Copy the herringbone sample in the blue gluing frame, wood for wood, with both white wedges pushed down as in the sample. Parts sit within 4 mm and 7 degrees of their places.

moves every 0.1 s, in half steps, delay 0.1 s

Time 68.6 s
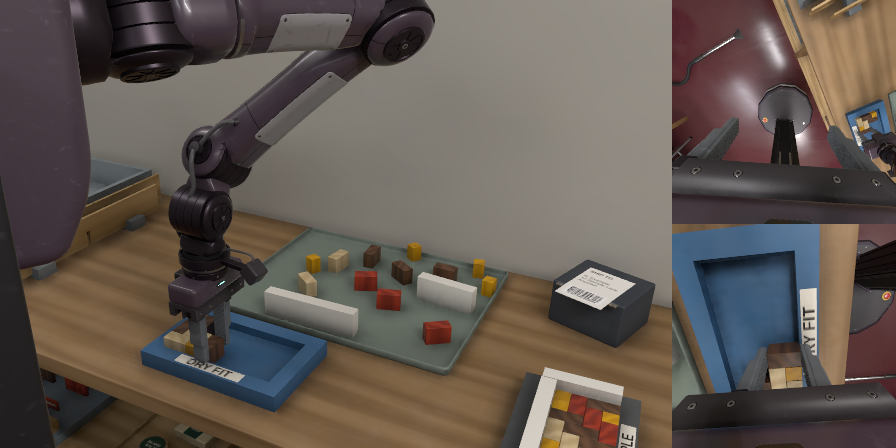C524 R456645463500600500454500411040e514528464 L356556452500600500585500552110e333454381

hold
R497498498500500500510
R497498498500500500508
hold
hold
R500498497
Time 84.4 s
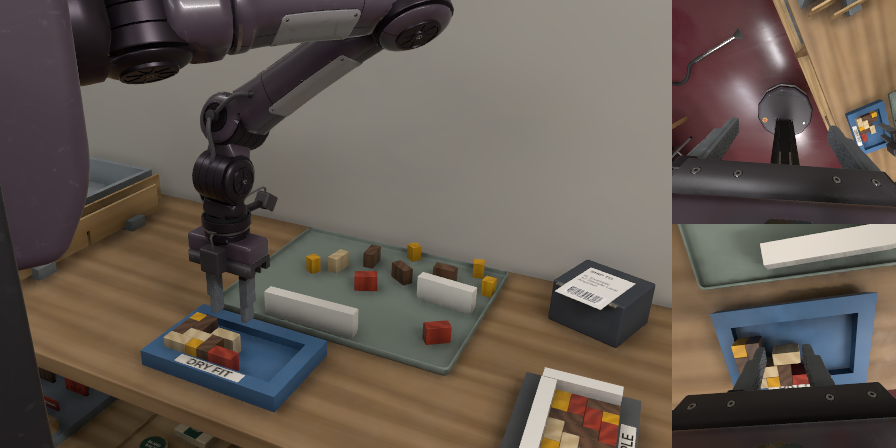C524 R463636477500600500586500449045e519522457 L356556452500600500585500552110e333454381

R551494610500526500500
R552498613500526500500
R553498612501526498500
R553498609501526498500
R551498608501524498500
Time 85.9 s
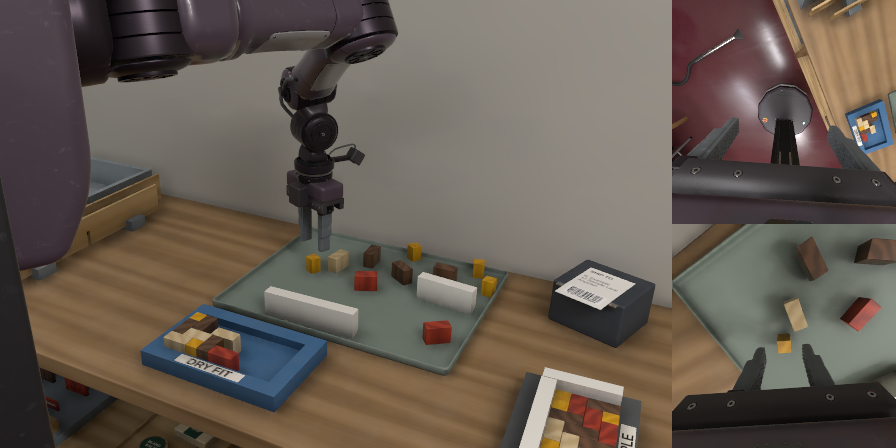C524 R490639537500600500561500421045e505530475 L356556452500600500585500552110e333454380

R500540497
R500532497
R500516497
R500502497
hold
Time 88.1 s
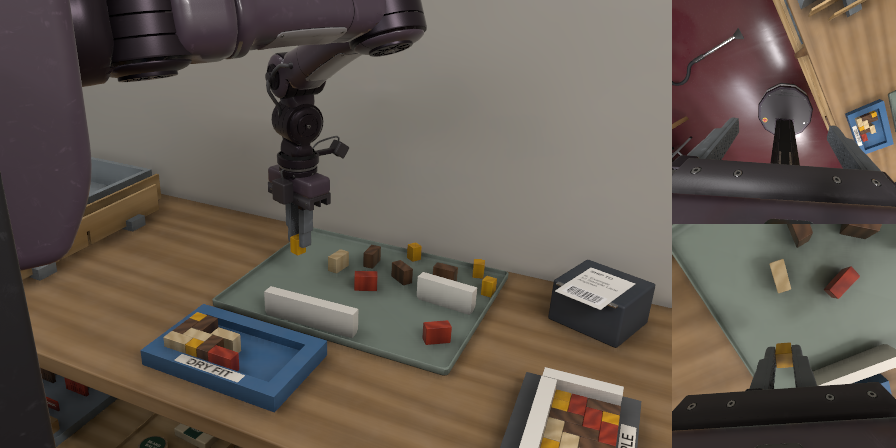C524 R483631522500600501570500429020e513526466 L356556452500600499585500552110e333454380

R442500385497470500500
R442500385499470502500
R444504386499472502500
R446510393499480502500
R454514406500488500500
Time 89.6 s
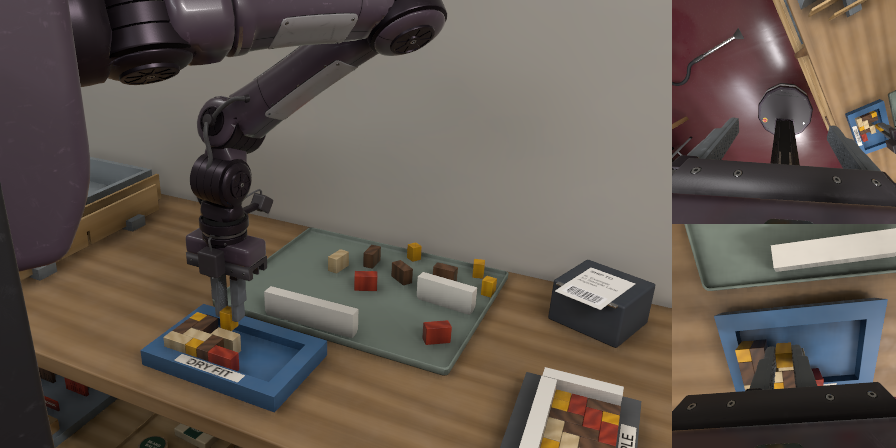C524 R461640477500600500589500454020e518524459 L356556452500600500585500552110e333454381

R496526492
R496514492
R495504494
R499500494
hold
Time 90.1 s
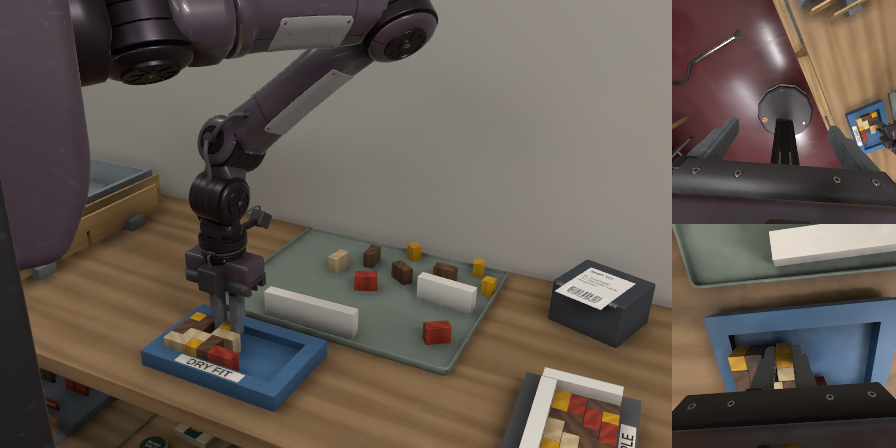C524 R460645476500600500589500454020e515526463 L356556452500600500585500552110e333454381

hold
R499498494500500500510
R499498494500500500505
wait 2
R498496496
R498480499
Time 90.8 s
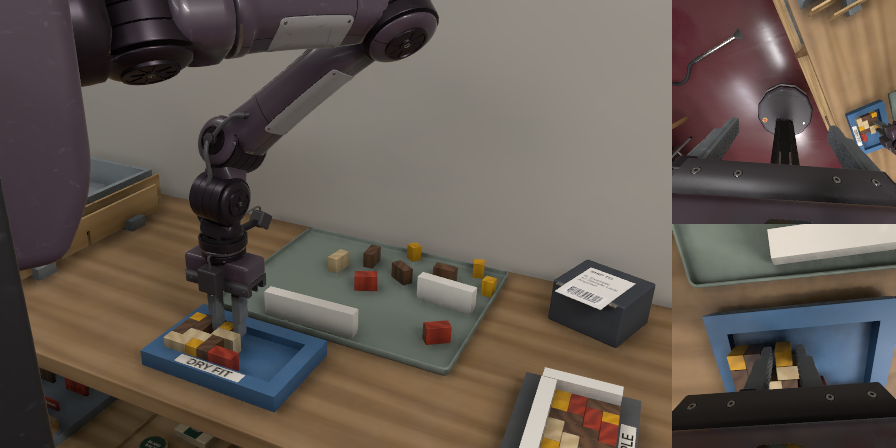C524 R460645475500600500589500454024e516526463 L356556452500600500585500552110e333454381

R503466500
R516472492
R529486482e520486465
R536498477e521486463
R533506477
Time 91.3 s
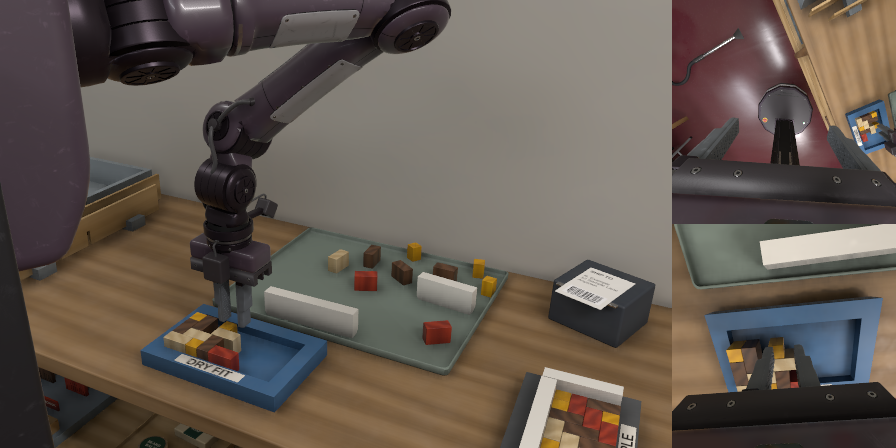C524 R463640474500600500589500454025e519523457 L356557452500600499585500552110e333455381

R518520486
R504532495
R485522506
R474506510
R477498510
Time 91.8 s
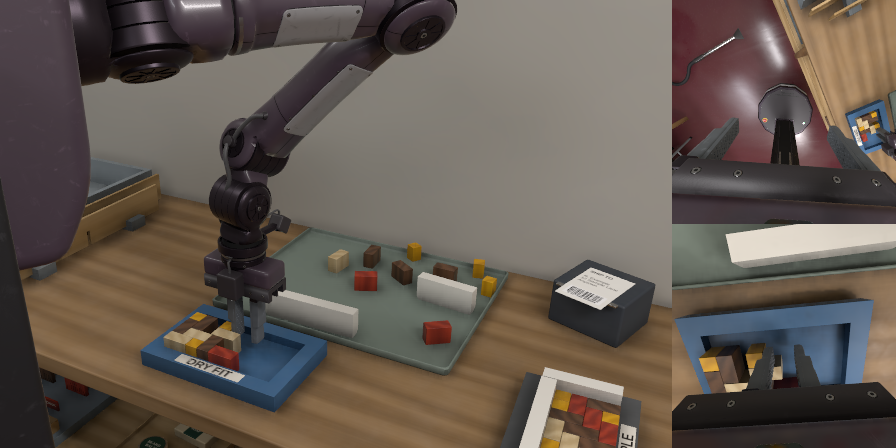C524 R467645472500600500589500454024e519523457 L356556452500600500585500552110e333454381

R486498505
R497498498
R505494494
R508476493
R505458496
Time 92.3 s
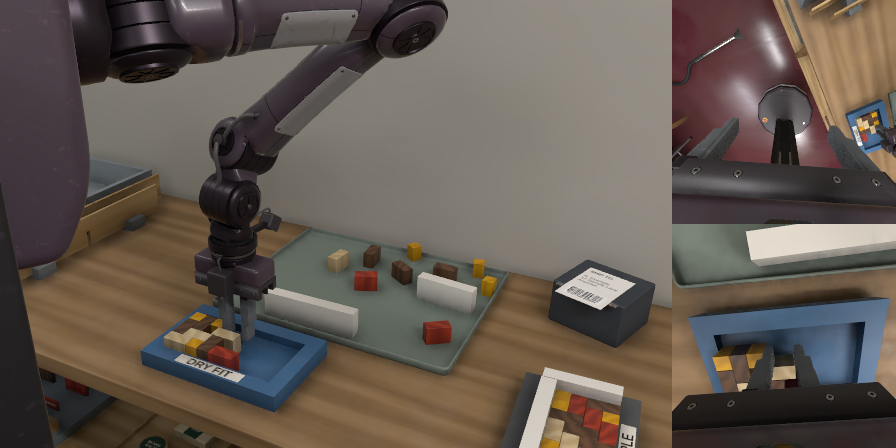C524 R464645473500600500589500454025e518524459 L356556452500600500585500552110e333454381

R502470497
R501490496
R498498496
hold
R502496501500500500523
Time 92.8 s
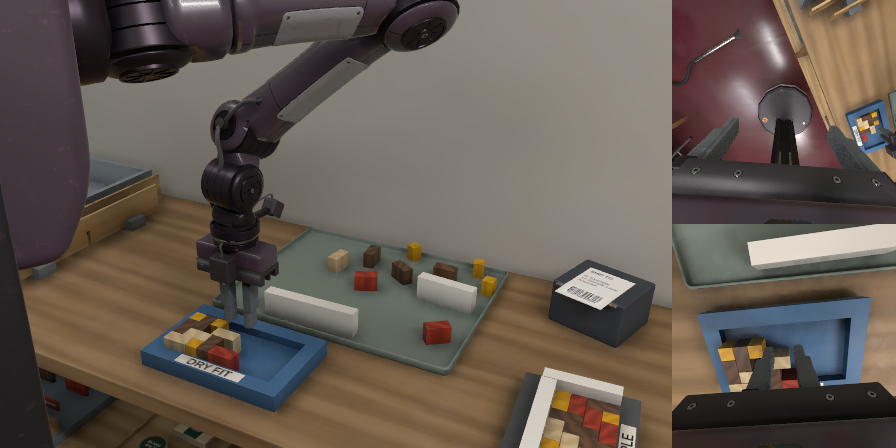C524 R465639473500600500589500454025e520522455 L356556452500600500585500552110e333454381

R517482513500504500500
R538468529500512500500
R567476554500522500500e516490459
R592492574500528500500
R602498581500532500500
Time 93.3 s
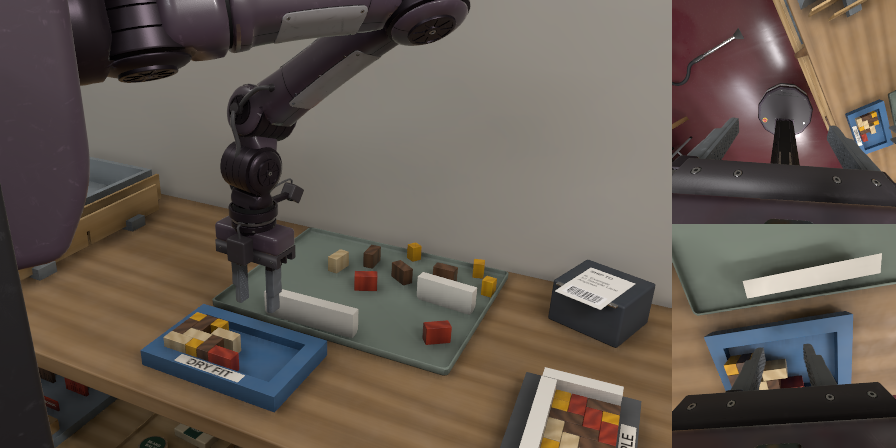C524 R473635481500600500584500446048e523519448 L356556452500600500585500552110e333454381

R602498584500532500500
R599498584500532500500
R599498581501532498500
R600498583501532498500
R600500580501530498500
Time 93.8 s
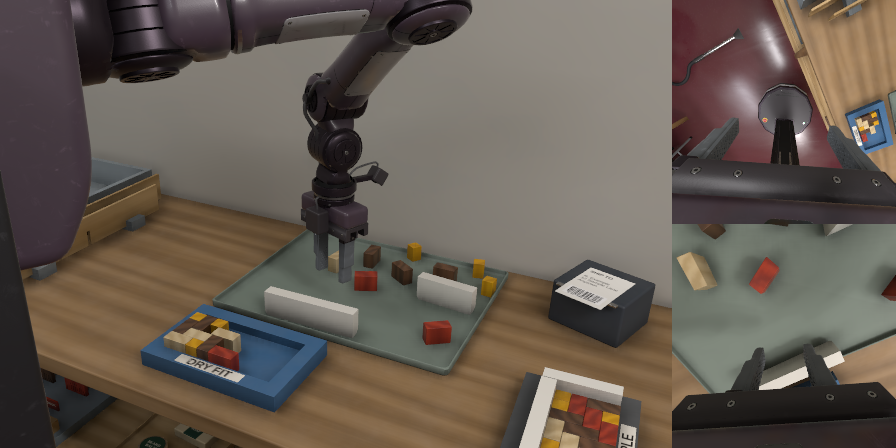C524 R502635505500600500563500422048e522520449 L356556452500600499585500552110e333454381

R597504577501524498500
R589508571501516498500
R573512559501508498500
R554512544
R529506522
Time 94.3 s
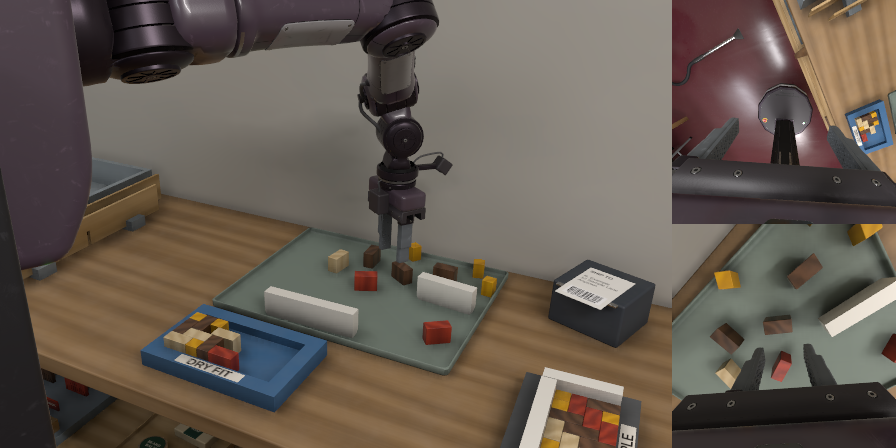C524 R527637526499600500547500412048e515526464 L356556452500600500585500552110e333454381

hold
hold
hold
R500498497
hold
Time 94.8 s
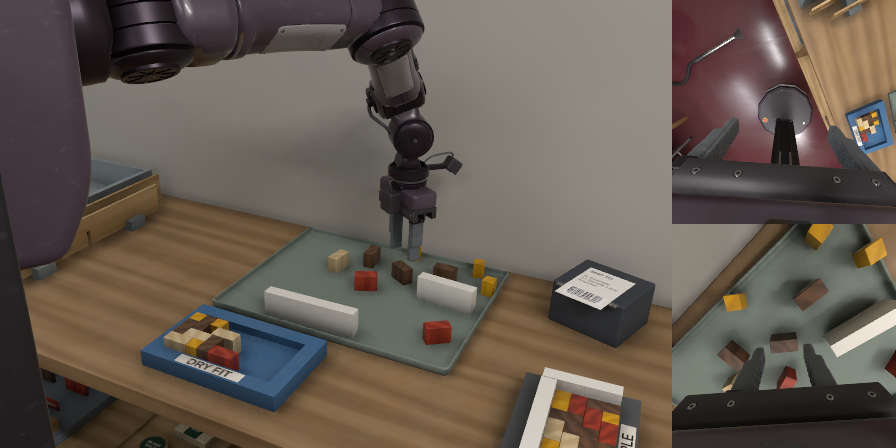C524 R531638529500600500547500412048e512528467 L356556451500600500585500552110e333454380

R500510497
R500526497500498500500
R498536496500496500500
R498536496
R500526497
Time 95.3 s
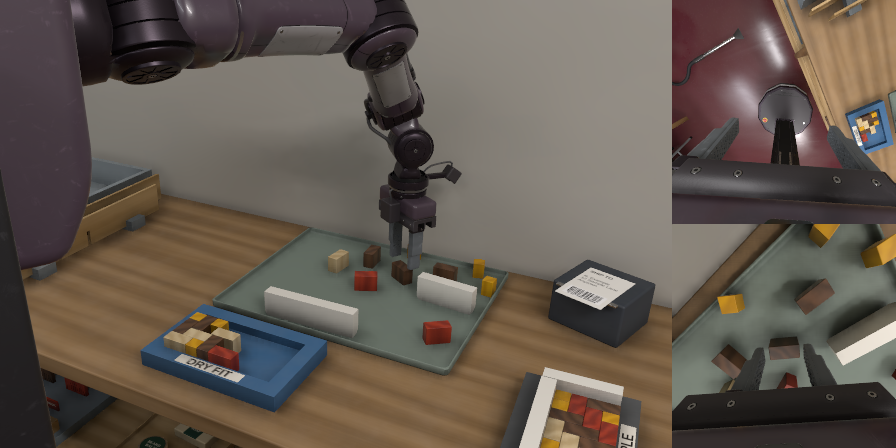C524 R531644529500600500548500412048e510531470 L356556452500600499585500552110e333454381

R500510497
hold
hold
hold
hold
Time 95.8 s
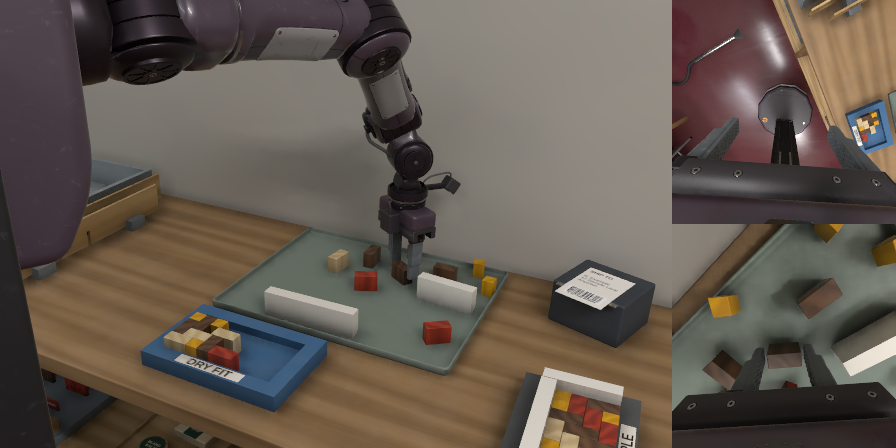C524 R531647529500600500548500412048e509533471 L356556452500600500585500552110e333454381

R498496496
hold
R500496497
hold
hold
R498498496500500500489
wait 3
R500492497
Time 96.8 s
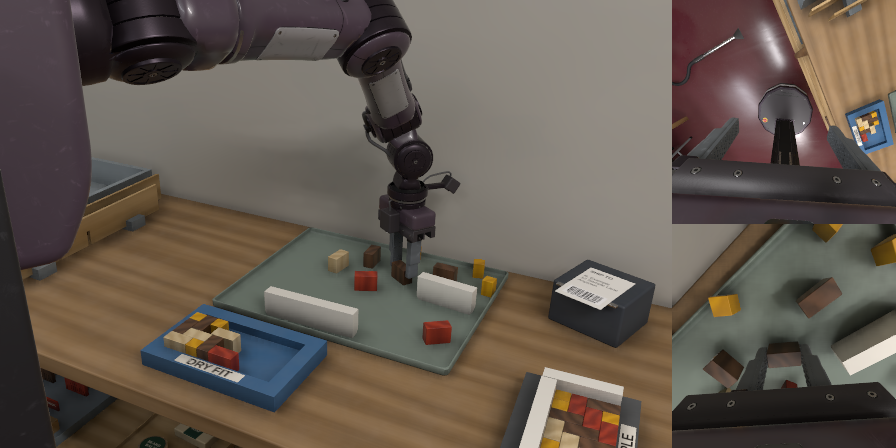C524 R531647529500600500548500412040e509533471 L356556452500600500585500552110e333454381

R500472497
R496448495500500500495
R488432486500506500500
R475428470500514500500
R450450447500526500500
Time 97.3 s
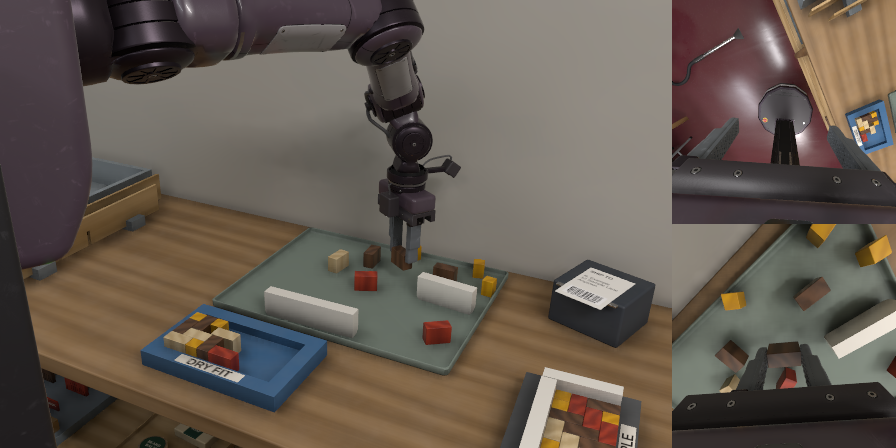C524 R530638529500600500547500411040e513527466 L356556452500600499585500552110e333454381

R426478425500536500500
R416494415499542502500
R413498413499544502500e522484449
R412500414500544503500e518490451
R412500414502546501500e513492457
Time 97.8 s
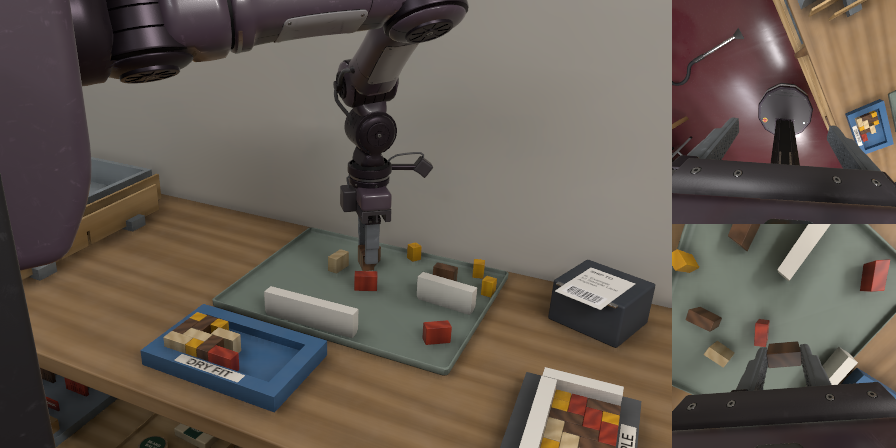C524 R511631509501600500514500401040e523519449 L356556452500600499585500552110e333454381

R414500411499546502500
R416498412499544502500
R415498414499544502500
R415500414500542500500e502504494
R420508418500532500500e500510507
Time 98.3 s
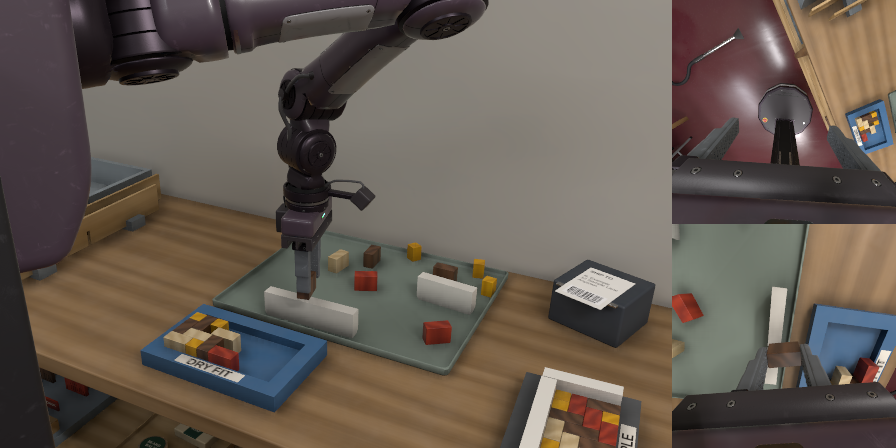C524 R487631485500600500471500404040e525516439 L356556452500600500585500552110e333455381

R426514425499522502500e496510522
R441516439
R457514457
R477508474500500500500
hold
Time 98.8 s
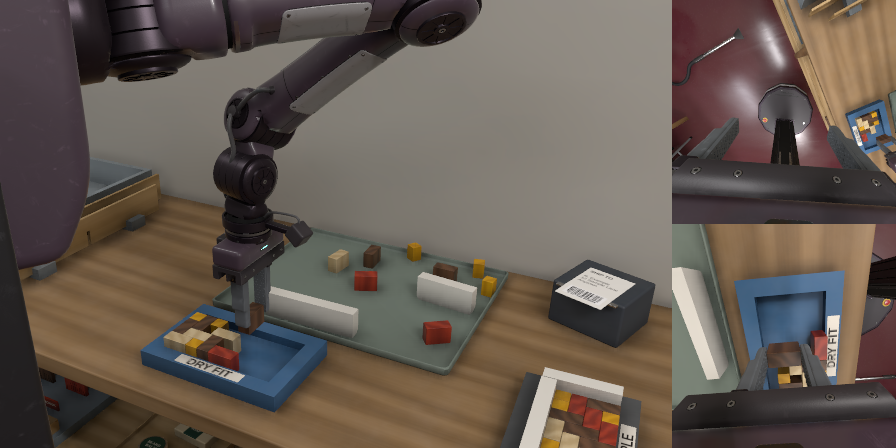C524 R469634467500600500454500411040e524519445 L356556452500600499585500552110e333454381

hold
hold
hold
hold
R500500500
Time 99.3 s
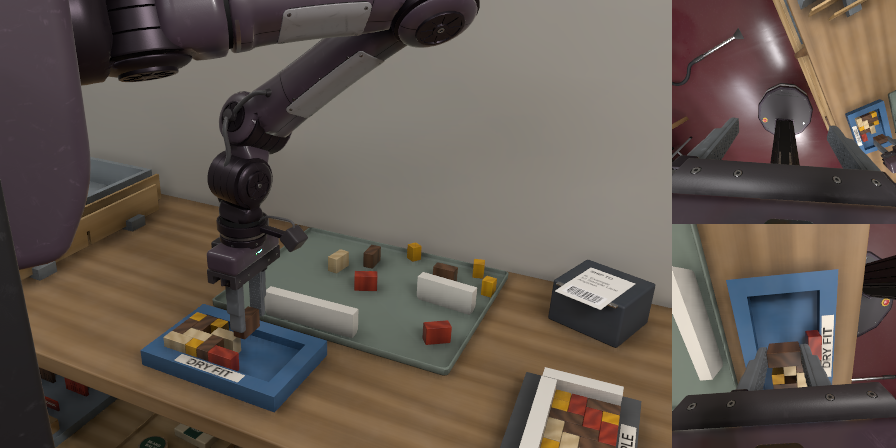C524 R469635466500600500454500411040e524519445 L356556452500600500585500552110e333454381

hold
R500500497
hold
hold
R500516497
R498532499
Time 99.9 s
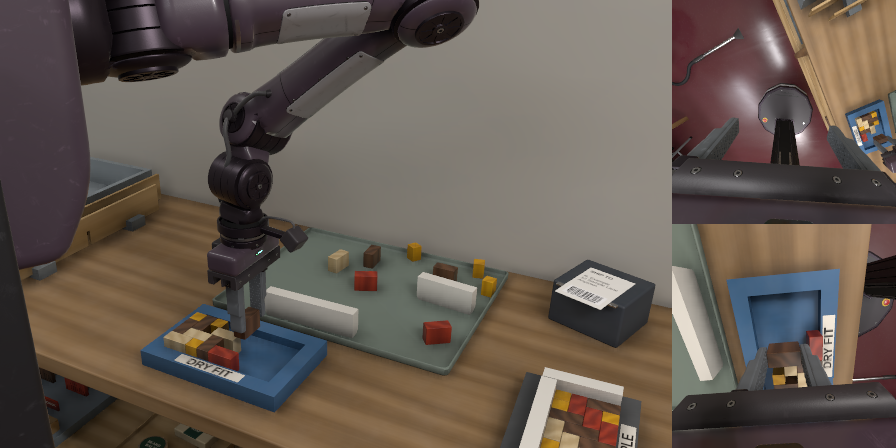C524 R469636467500600500454500411040e524519445 L356556452500600500585500552110e333454381

R497540500
R496538499
R489524501
R481508505
R481502505
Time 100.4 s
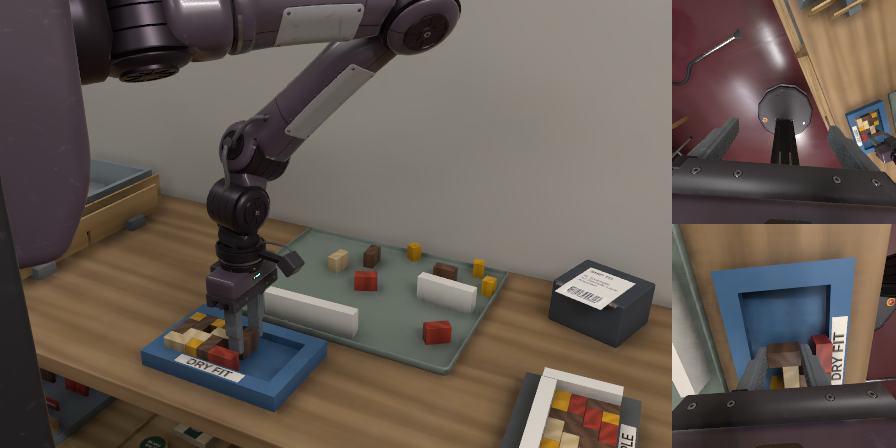C524 R467645468500600500454500411040e520522454 L356556452500600499585500552110e333454381

R482500507
R489498504
hold
hold
hold
R498500499500500500510
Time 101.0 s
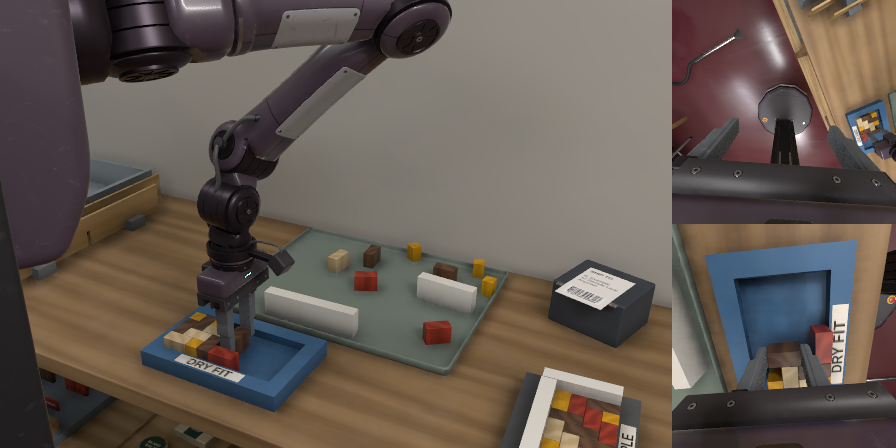C524 R464645469500600500454500411040e518524458 L356556452500600500585500552110e333454381

R498500499500500500505
hold
hold
R500482497
R503454500
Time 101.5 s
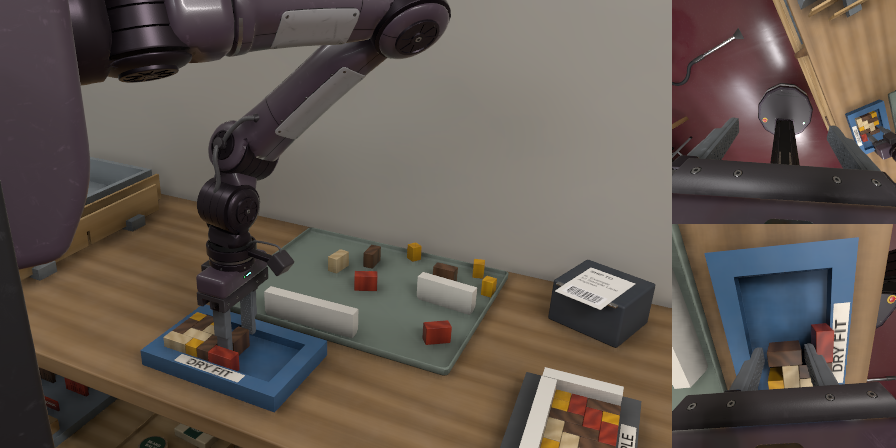C524 R464645469500600500455500411046e518524458 L356557452500600499585500552110e333454381

R516444525500502500500
R538458565500506500500
R555478596500508500500e507502485
R563492612500508500500
R565498616500508500500
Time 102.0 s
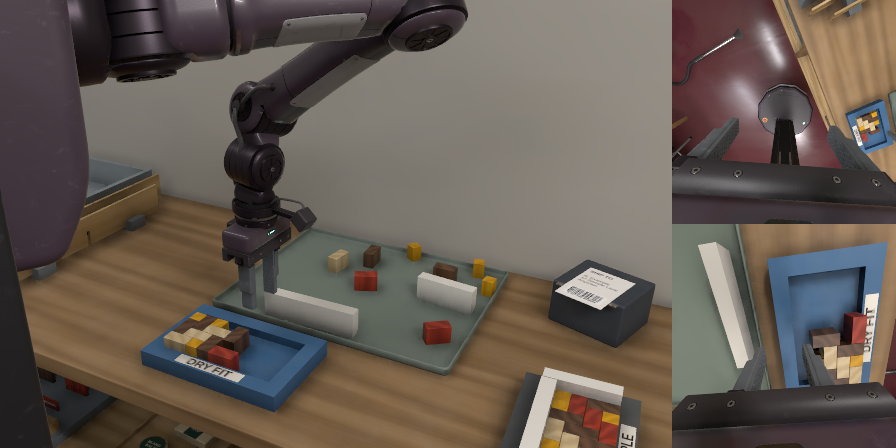C524 R473635486500600500451500413045e522521450 L356556451500600500585500552110e333454381

R564498613500508500500
R564498613501508498500
R563498612501508498500
R561500610501508498500
R559506606
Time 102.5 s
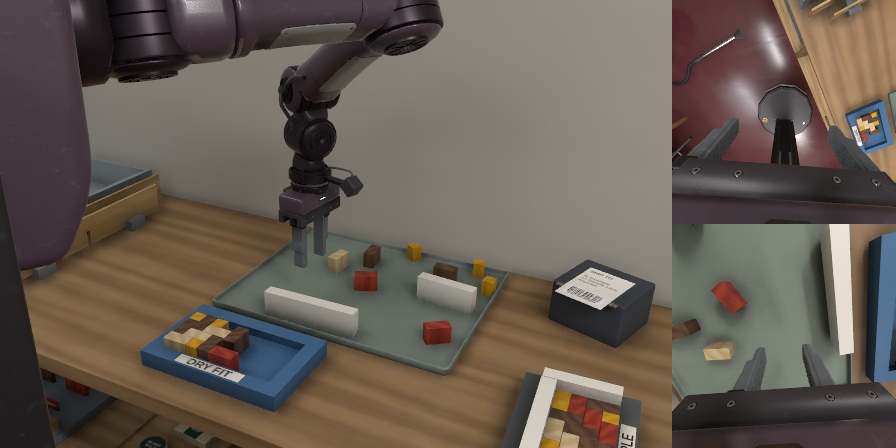C524 R491635519499600499444499417045e517525460 L356556452500600500585500552110e333454381

R553512592501504498500
R542514573e449516557
R526510545
R511500519
hold
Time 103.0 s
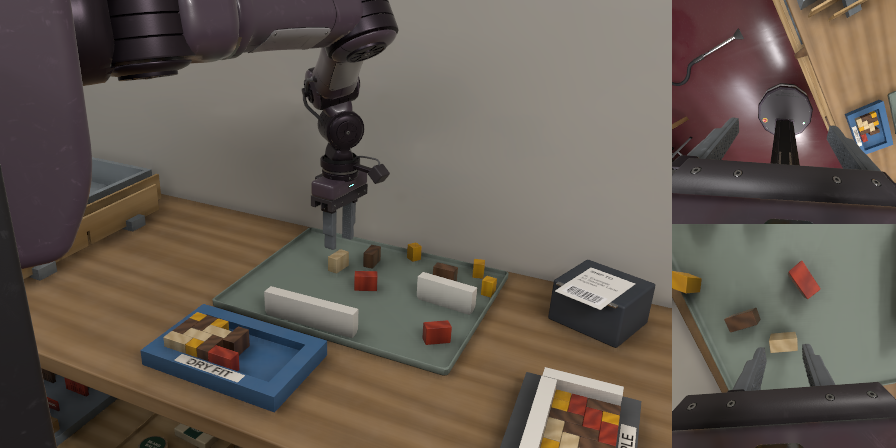C524 R502638540500600499442499419045e505529475 L356557452500600499585500552110e333454381

hold
hold
hold
R498518499500500500503
R500536497
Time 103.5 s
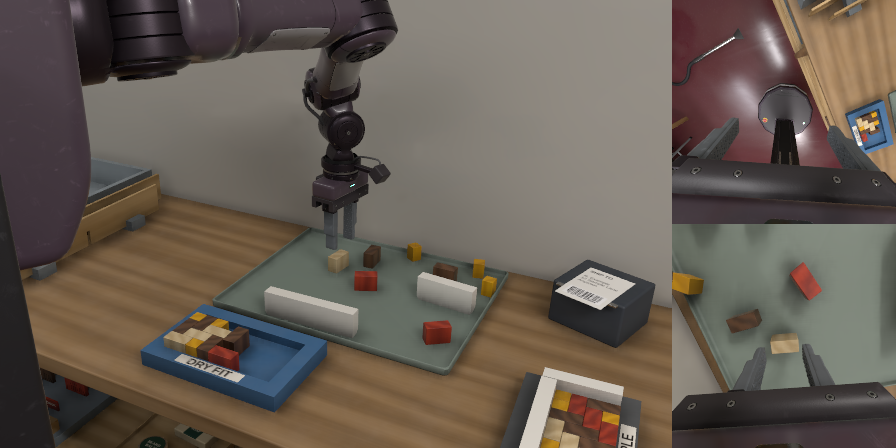C524 R502639540500600500442500419045e505529475 L356556452500600500585500552110e333454381

R501538496
R498532496
R501518496
hold
hold
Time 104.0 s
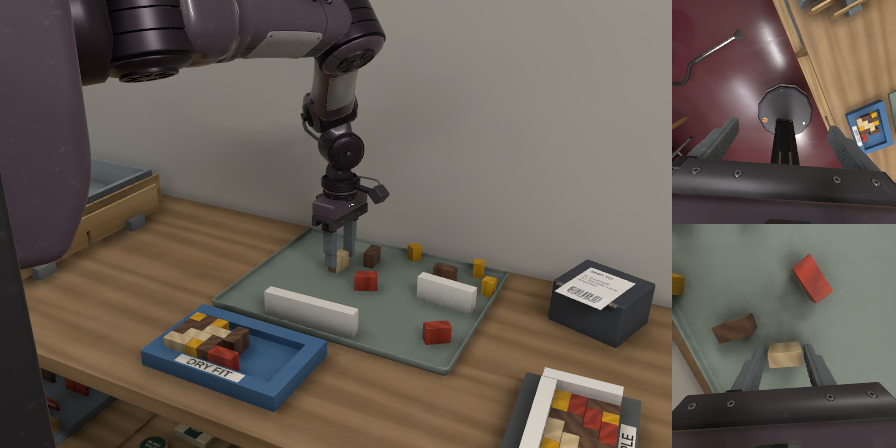C524 R502648539500600499442500419048e501533478 L356556452500600500585500552110e333454381

hold
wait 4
R498496496
R498496496500502500500
hold
hold
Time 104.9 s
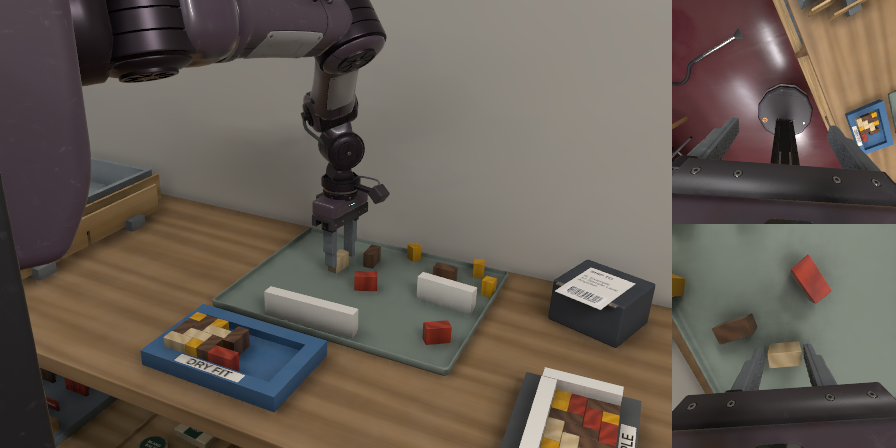C524 R502647539500600500441500419048e502533478 L356556452500600500585500552110e333454381

R498498496500500500489
hold
hold
R501496496
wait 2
R498494499503500500495
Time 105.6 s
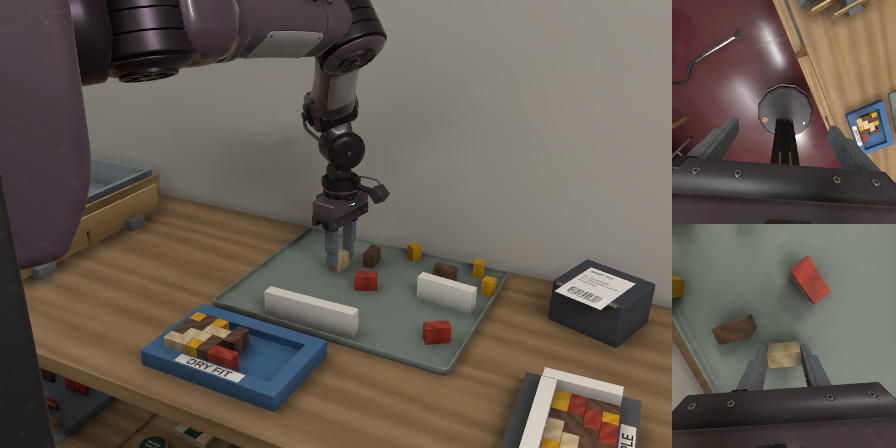C524 R502647539500600499441499419040e502533478 L356556452500600500585500552110e333454381

R500472497
R498446493500496500500
R490430480499484502500
R480428464500470500500
R470452444498452499500
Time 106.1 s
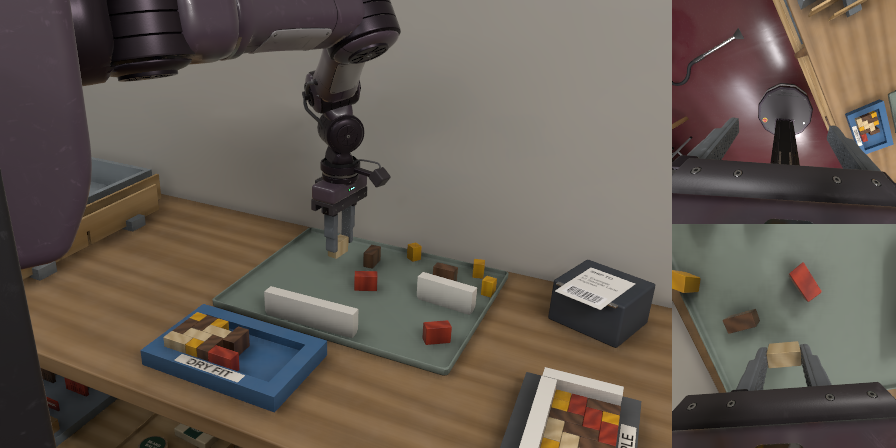C524 R501637538500600500446500416040e507529473 L356556452500600499585500552110e333454381

R462480428498434499500
R459496425500428500500
R457498424499428502500
R459498423499428502500
R460500421499428502500
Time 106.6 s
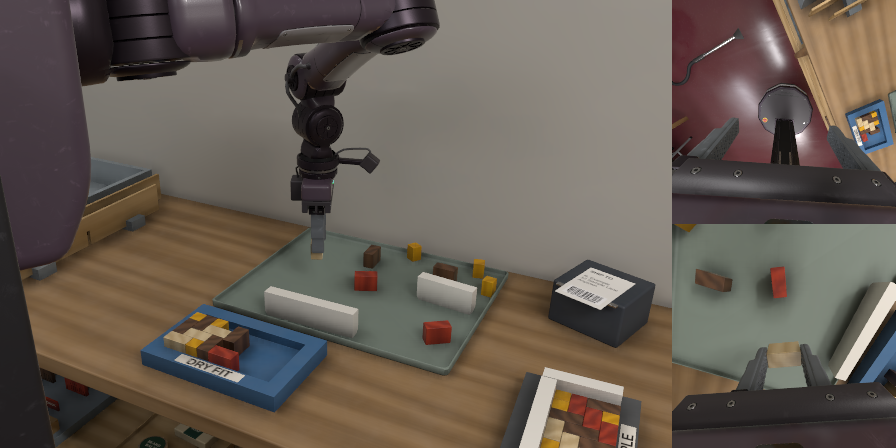C524 R492631520500600500503500400040e517524460 L356556452500600499585500552110e333454381

R459498423500428500500e518494471
R459498423500428500500e515496471
R459498423500428500500e513498477
R457500421500430500500e509496479
R455506415499440502500
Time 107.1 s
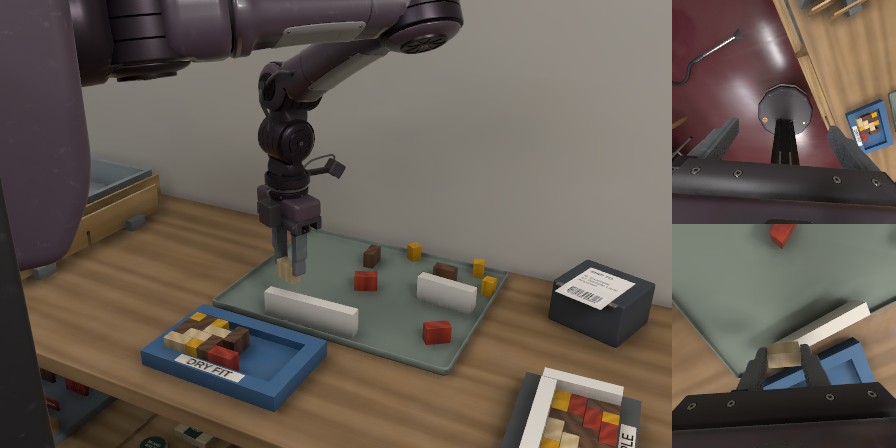C524 R480631498500600500567500426040e522522451 L356556452500600500585500552110e333454381

R453512411499454502500
R459516423500474500500
R468516443
R483508469
R496502489
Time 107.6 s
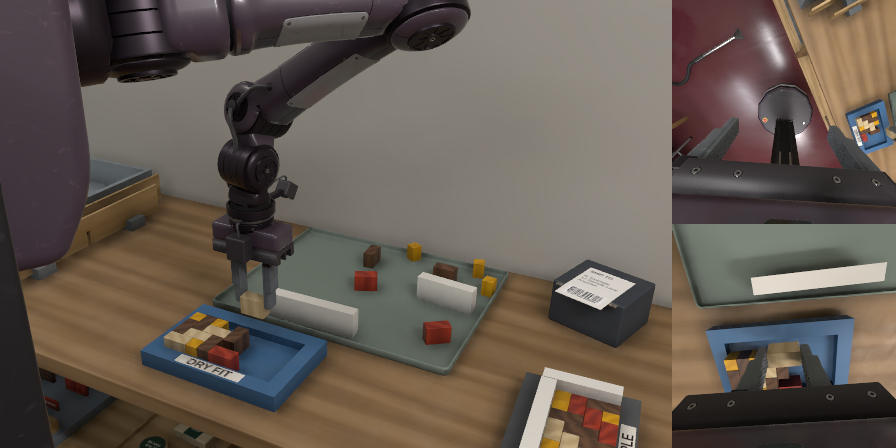C524 R469635478500600500589500455040e522521449 L356556452500600500585500552110e333454381

hold
hold
R500514497
R500532497
R500540497
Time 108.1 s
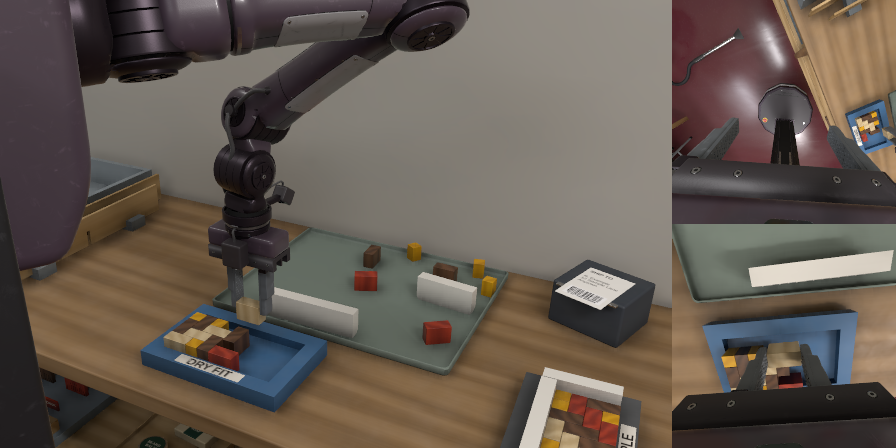C524 R469636476500600500589500454040e522521450 L356556452500600500585500552110e333454381

R499538494
R496524489
R492510481
R487500477
R489498479
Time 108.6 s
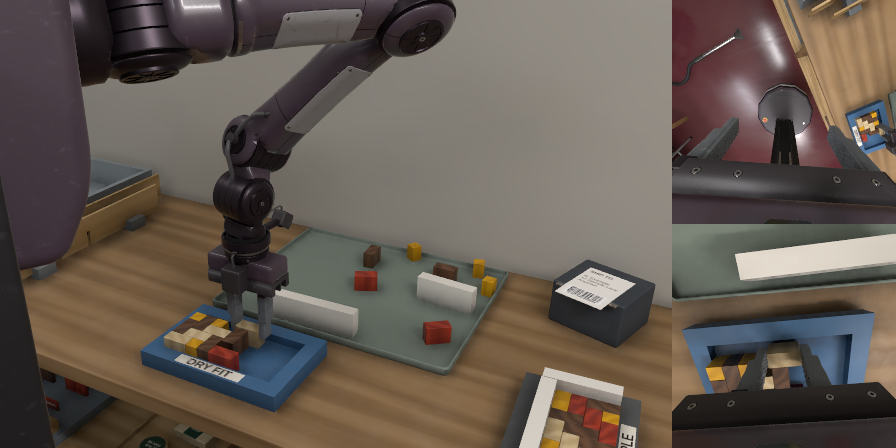C524 R468645475500600500589500454040e519523456 L356557452500600499585500552110e333454381

R494500485
hold
hold
hold
hold
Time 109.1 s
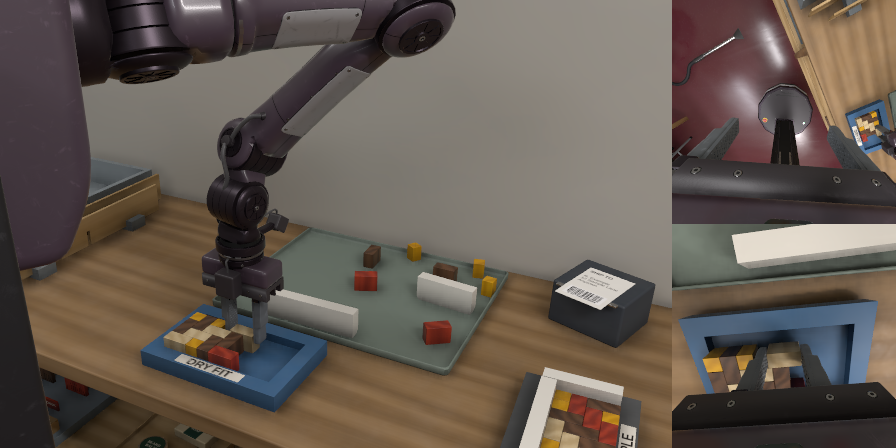C524 R467645472500600500589500454040e519524456 L356556452500600499585500552110e333454381

R499498494500500500510
R499498494500500500505
hold
hold
R498494499
R502470501
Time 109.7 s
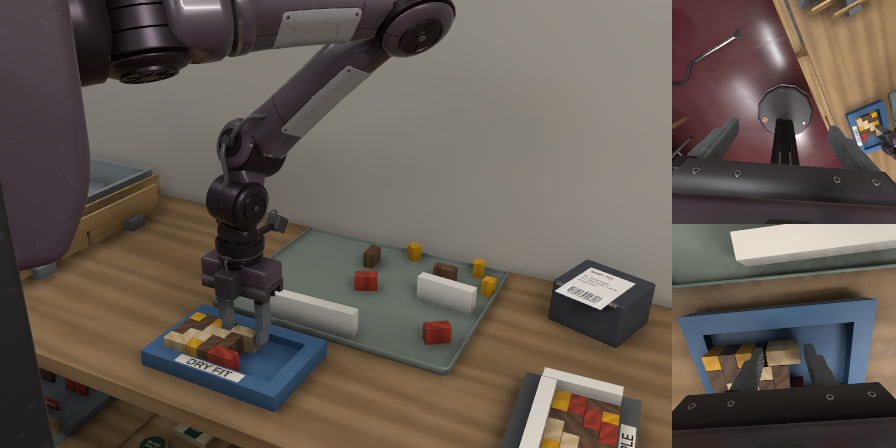C524 R467645472500600500589500454049e519524456 L356556452500600500585500552110e333454381

R512446504
R549450518500502500500e527480432
R587466534500506500500e525482426
R610484544503508500500e517482435
R619496549504508498500e510484455
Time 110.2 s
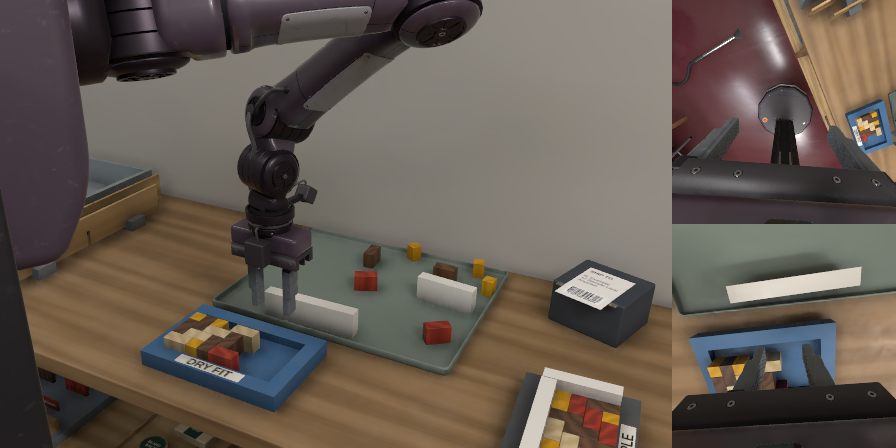C524 R480635478500600500587500451045e525519442 L356556452500600500585500552110e333454381

R621498550505508496500e505490471
R619498552505508496500e502494484
R621498550505508496500e500496497
R622498548505508496500e498502509
R622496548505508496500e497506520
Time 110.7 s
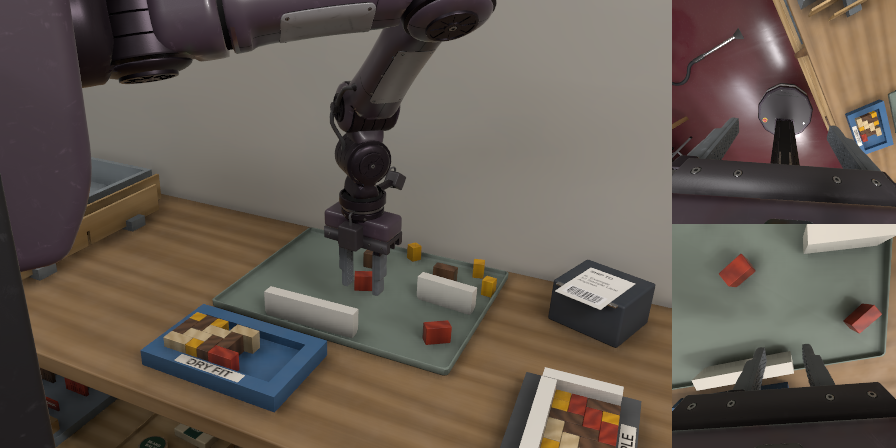C524 R514635493503600504583500445045e526516435 L356557452500600499585500552110e333454381

R621496550505506496500e496512528
R621498550504506495500
R617500548504508495500
R614504545502508497500
R607508542
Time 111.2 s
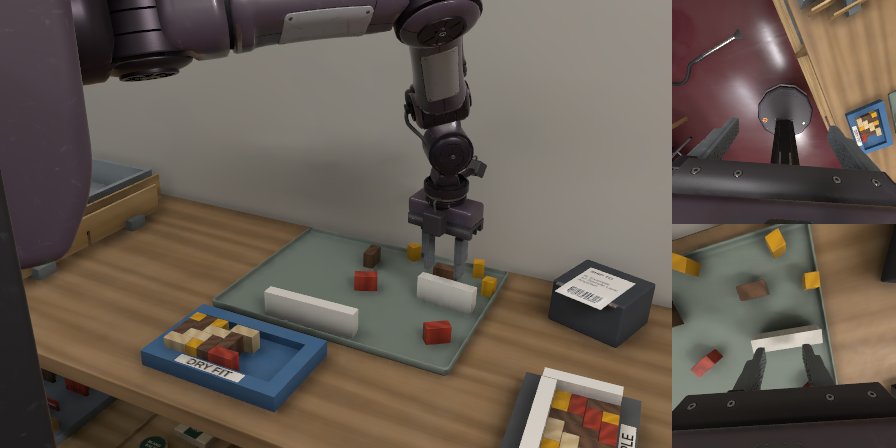C524 R548635508505600507579500439045e524519444 L356556452500600500585500552110e333454381

R586510536501502498500
R563510526
R534504511
hold
hold
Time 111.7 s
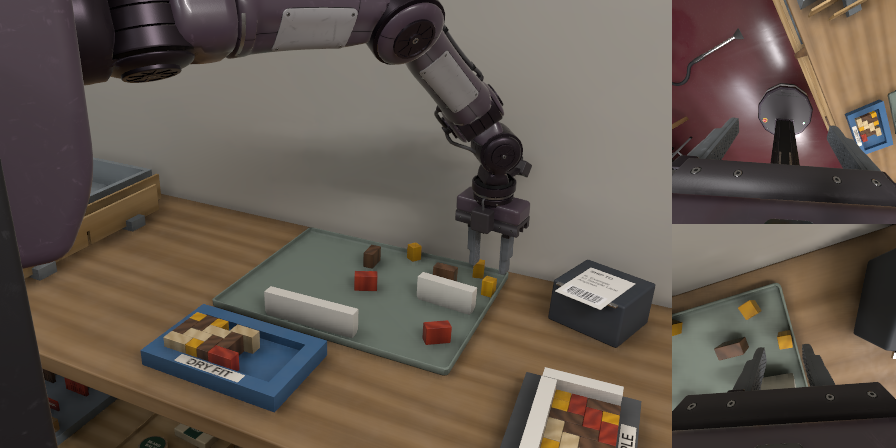C524 R566638516506600507579500438045e517526461 L356557452500600499585500552110e332454381

hold
hold
hold
R501516498500490500483
R502534497500480500500
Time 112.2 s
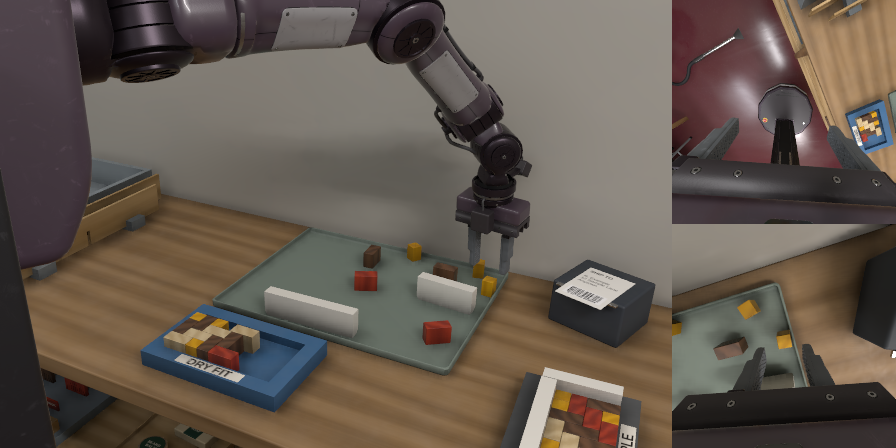C524 R566638516506600508579500439045e517526461 L356556452500600500585500552110e333454381

R500538497500486500500
R500532497
R500518497
hold
hold
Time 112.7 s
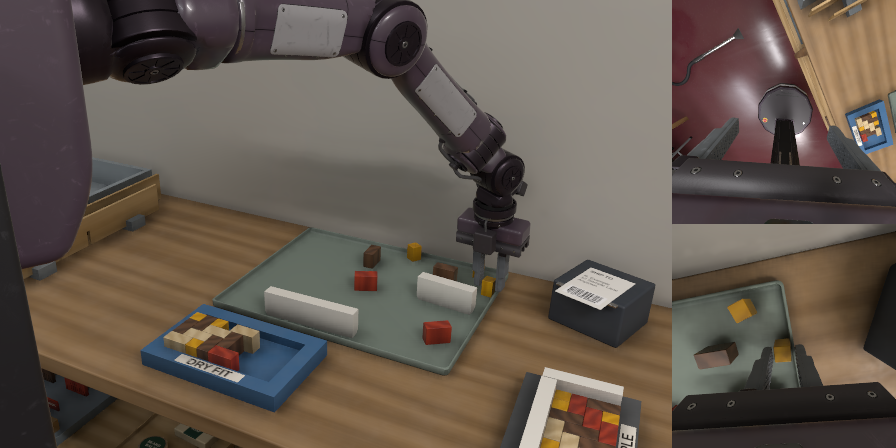C524 R567647516505600508584500446028e513532466 L356556452500600500585500552110e333454381

R495496496
hold
hold
hold
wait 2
R496494495
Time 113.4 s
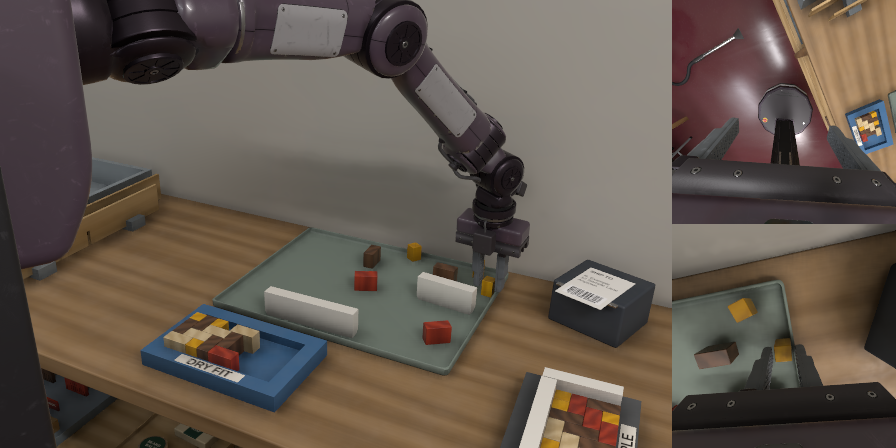C524 R566647516505600508584500445028e513532466 L356556452500600500585500552110e333454381

hold
hold
hold
R498496499500500500488
hold
R498496496
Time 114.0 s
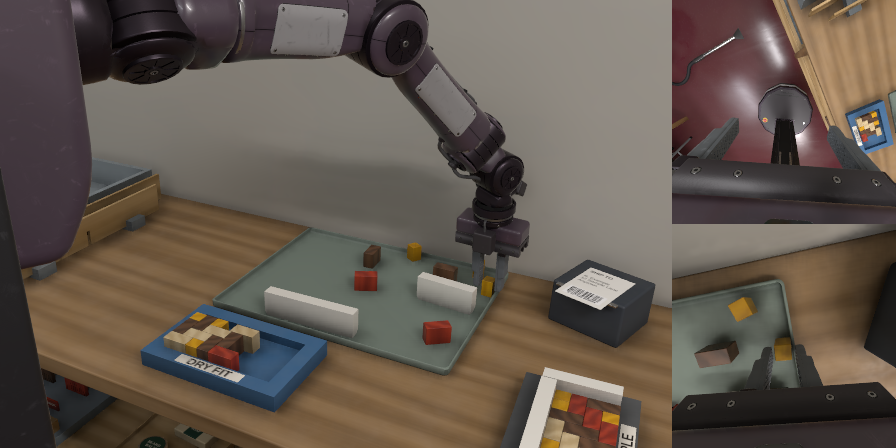C524 R566647516505600508584500445028e513532466 L356556452500600500585500552110e333454381

hold
hold
hold
R497480498501500498500
R497454498501500498496
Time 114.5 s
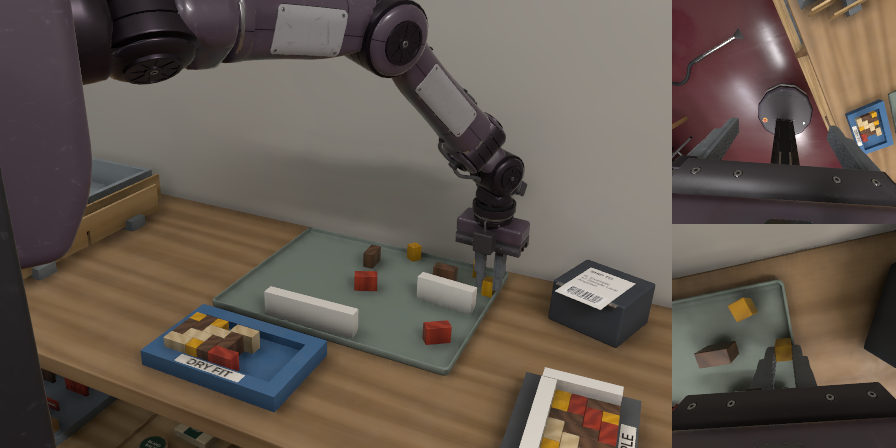C524 R566647516505600508584500445020e513532466 L356556452500600500585500552110e333454381

R489434489502494501500
R467426474499484502500e536450437
R439440458499468502500
R412464444500452500500
R393486435500442500500
